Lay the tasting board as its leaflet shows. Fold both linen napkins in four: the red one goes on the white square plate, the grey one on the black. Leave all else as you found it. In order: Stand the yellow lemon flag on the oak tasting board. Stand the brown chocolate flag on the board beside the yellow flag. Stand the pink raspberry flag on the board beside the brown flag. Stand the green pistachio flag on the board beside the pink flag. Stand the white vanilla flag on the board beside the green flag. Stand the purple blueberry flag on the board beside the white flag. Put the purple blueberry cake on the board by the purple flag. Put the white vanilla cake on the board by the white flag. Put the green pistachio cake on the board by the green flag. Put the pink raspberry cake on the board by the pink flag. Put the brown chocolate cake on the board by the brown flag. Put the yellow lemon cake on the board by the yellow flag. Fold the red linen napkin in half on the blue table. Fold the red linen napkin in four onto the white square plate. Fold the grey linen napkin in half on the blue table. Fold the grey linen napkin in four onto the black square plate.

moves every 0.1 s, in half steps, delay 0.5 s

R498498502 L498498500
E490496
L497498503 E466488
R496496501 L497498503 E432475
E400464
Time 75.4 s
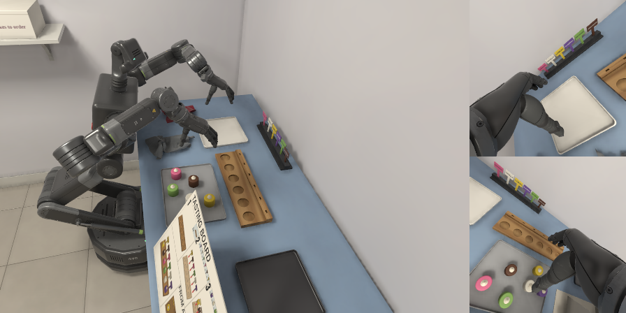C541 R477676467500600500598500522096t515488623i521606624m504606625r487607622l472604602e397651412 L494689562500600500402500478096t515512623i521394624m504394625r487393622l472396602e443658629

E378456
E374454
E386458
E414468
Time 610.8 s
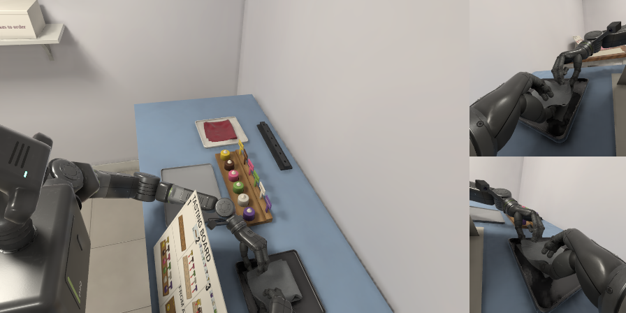C541 R539730349482575563544449574016t515531624i524563625m506563625r490540566l479539559e478707253 L532730374518575437424552540019t515470625i524436625m507436625r490460566l479461560e432705435

R487494494 L488496507
hold
R496498499 L496498501
hold
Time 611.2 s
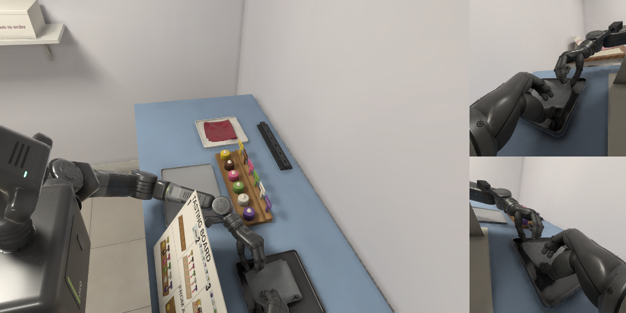C541 R535729348482575563544449574016t515531624i524563625m506563625r490540566l479539559e477707249 L529730375518575437424552540019t515470625i524436625m507436625r490460566l479461560e429705438

L498498499
R498496499 L500496500
R502490494 L503490505
R508484488 L506484510e506486508
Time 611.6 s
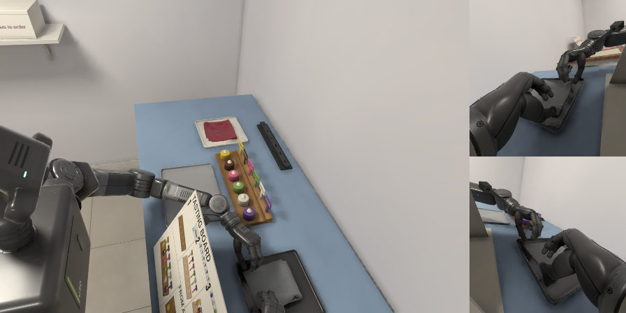C541 R533729346482575563544449574016t515531624i524563625m506563625r490540566l479539559e475707247 L527729376518575437424552540019t515470625i524436625m507436625r490460566l479461560e427705439

R513478483 L508478515
R516478482 L510476517
R518476482 L511472520500498500500
R521472483500502500500t500497500i500503500m500503500 L513470520t500503500i500497500m500497501
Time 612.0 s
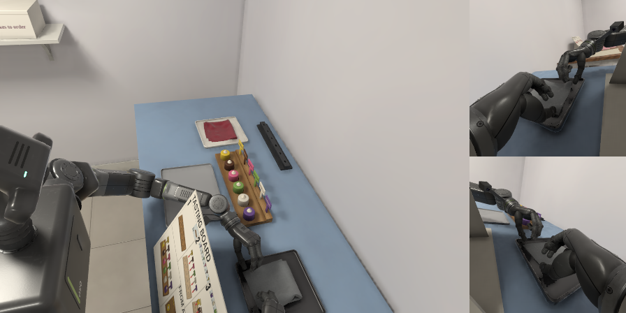C541 R533729346482575563544449574016t515531624i524563625m506563625r490540566l479539559e475707247 L527729376518575437424552540019t515470625i524436625m507436625r490460566l479461560e427705439

R525468486500504500500t500493500i500506500m500507500 L515468519500496500500t500505500i500494500m500495501
R529468487500506500500 L520468518500494500500t500505500
R531470492500506500500 L524466519500494500500
R534466497500506500500 L524466517500494500500
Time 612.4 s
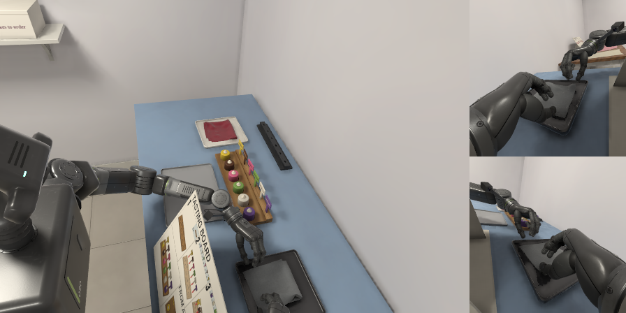C541 R536725343482575563544449574016t515531624i524563625m506563625r490540566l479539559e476705246 L529725379518575437424552540019t515470625i524436625m507436625r490460566l479461560e429702441

R535464502500506500500 L525462515498492499500
R535462502500508500500 L525462515500492500500
R532462503500508500500 L523460515499492502500
R530462504500508500500 L520460512499494502500
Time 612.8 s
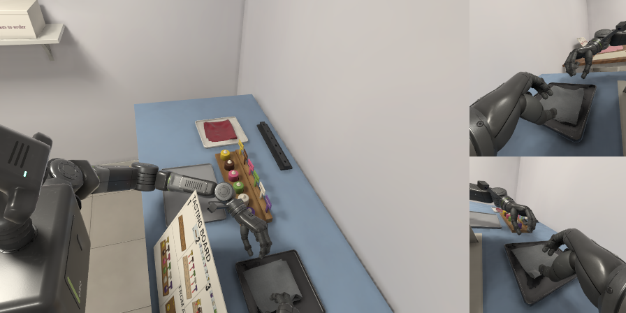C541 R542719340484575564546449572029t515525624i524568625m506569625r490540566l479539559e479702245 L533719383520575437423551537029t515475625i524431625m507431626r490460566l479461560e431699442

R526458505500506500500 L518458509500494500500
R522454504500506500500e520474502 L514456508500494500500
R516456502499506502500 L509456507500494500500e509472513
R510456501499506502500 L505458505500494500500
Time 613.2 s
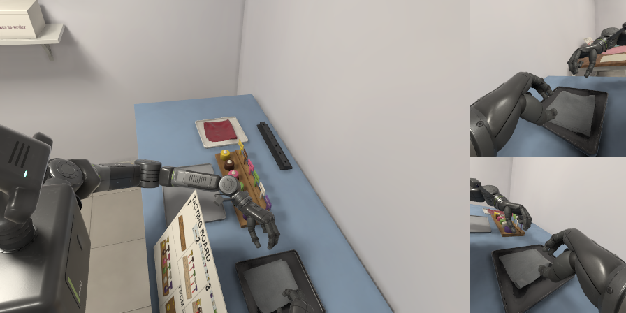C541 R550712340486575565550449570030t515524624i524569625m506569625r490540566l479539559e483699248 L539712387523575438421551533030t515476625i524431625m507431626r490460566l479461560e434695443

R506456500500506500500 L503456505500494500500
R504456499 L501458504
R504460501500504500500 L501460502500496500500
R502462501500504500500 L501464502500496500500
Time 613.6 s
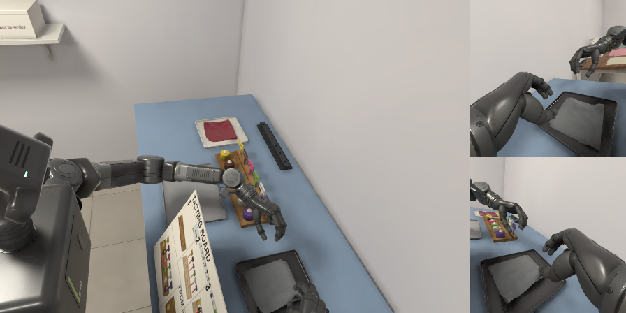C541 R556704341489575565553449568030t515524624i524569625m506569625r490540566l479539559e487694249 L543704389525575439419551529030t515476625i524431625m507431626r490460566l479461560e437691444

R500468500500504500500 L499470502499496502500
R501472498 L498474501
R500482500500502500500 L498482501
R498492499 L498492499
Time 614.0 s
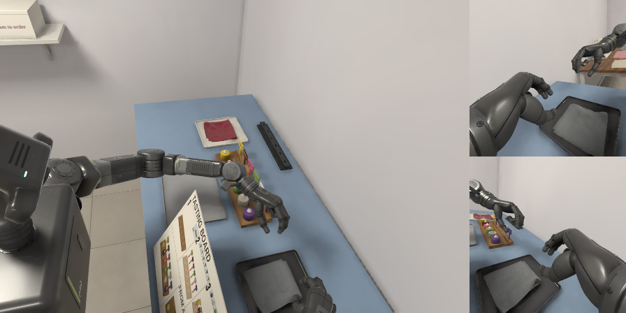C541 R557695341491575565555449566030t515524624i524569625m506569625r490540566l479539559e489690248 L544695390527575440418550527030t515476625i524431625m507431626r490460566l479461560e438686446

hold
hold
R498486499t500497500i500503500m500503500 L496486501t500502500i500498500m500498499
R499474498t500492500i500509500m500508500 L495472505t500507500i500493500m500492499
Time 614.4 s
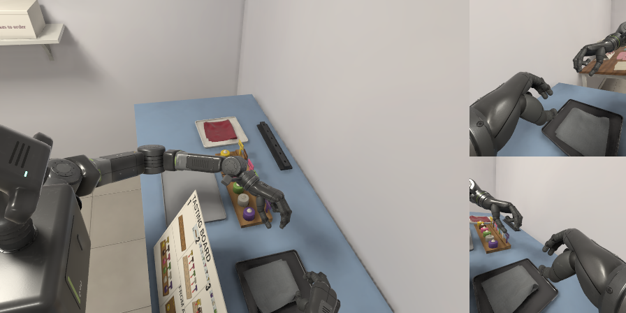C541 R558689341492575565557450565030t515524624i524569625m506569625r490540566l479539559e491687247 L544690390527575440417550525030t515476625i524431625m507431626r490460566l479461560e438682448

R497462497t500487500i500514500m500513500 L494462507t500513500i500488500m500487500
R497458497t500484500i500516500m500516500 L494460507t500516500i500484500m500484500
R496454499t500482500i500517500m500517500 L494454507t500517500i500483500m500483500
R495452496t500482500i499515500m500517500 L493450509t500518500i500483500m500483500e501472511
R495448496t500483499i500516499m500517500 L491448510t500517499i500484499m499483500
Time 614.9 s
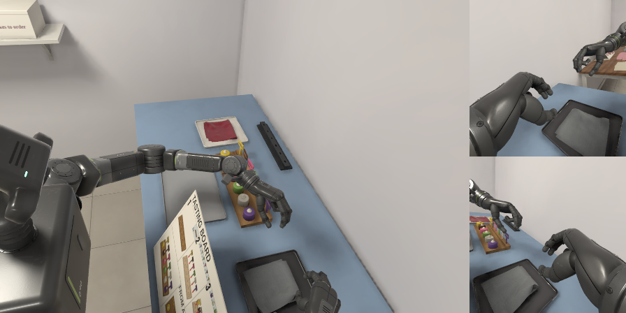C541 R558689341492575565558450565031t515524624i524569625m506570625r490540566l479539559e491687247 L544689390527575440417550525030t515476625i524430625m507431626r490460566l479461560e439682448

R495444496t500488499i500511499 L491444510t500513498i500488499m499487500
R493444496i500506499e511468497 L489444509m500493500
R491442493 L487444509
R490442493501502498500 L487442511501498496500
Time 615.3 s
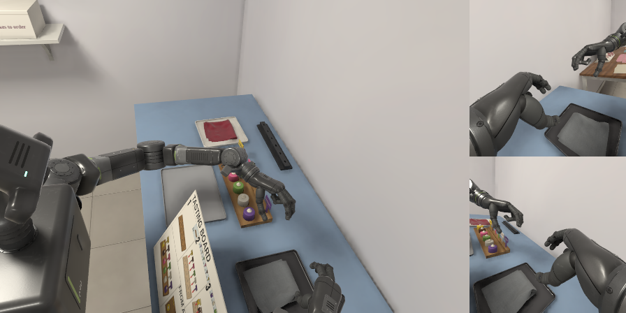C541 R558681341492575565558450565068t515506624i524589626m506589626r490540566l479539559e492683247 L543681392527575440417550525066t515493625i524412626m507412625r490460566l479461560e439678449

R489444495502502494500 L485442510502496494500
R489444495502502492500 L483444510502496492500
R487446494502502494500 L483446510502498492500
R487446494502504494500 L483448510504498495500
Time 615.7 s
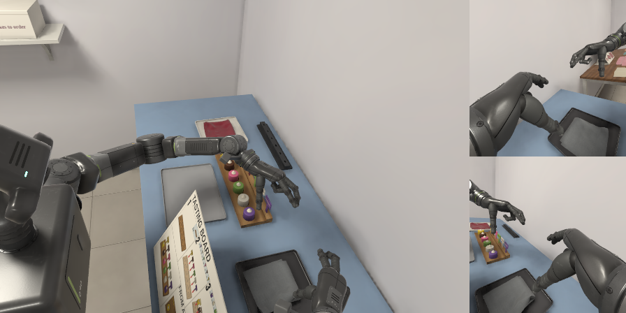C541 R557670340492575565557450565096t515488623i524606624m506605626r490540566l479539559e494678246 L542670394527575440417550525096t515511623i524394624m506394626r490460566l479461560e439672452

R487450494502504494500m500501500 L483452508502498494500
R487454494502502494500 L483454508502498494500
R487460494500502494500 L483460508502498494500e491478510
R489464495500502494500 L486462506
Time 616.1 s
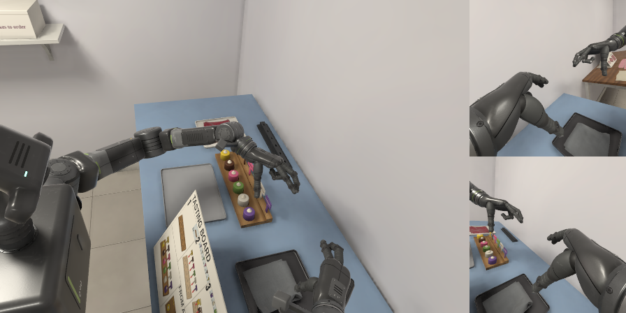C541 R556659339495575566557448564096t515488623i524606624m506606626r490540566l479539559e495673245 L539659396531575442418552524096t515512623i524394624m507394626r490460566l479461560e438668454

R489470495501502496500 L488470505501498496500
R495480496 L491482502
L496492501
hold
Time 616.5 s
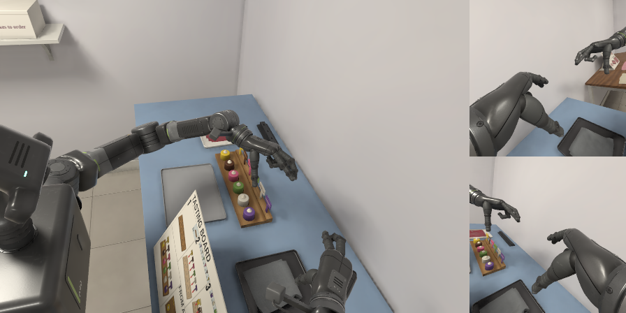C541 R554649338500574567556445562096t515488623i524606624m506606626r490540566l479539559e496669243 L536649398535575443420555523096t515512623i524394624m507394626r490460566l479461560e436664456

hold
hold
R496498499 B496502500
B488505500
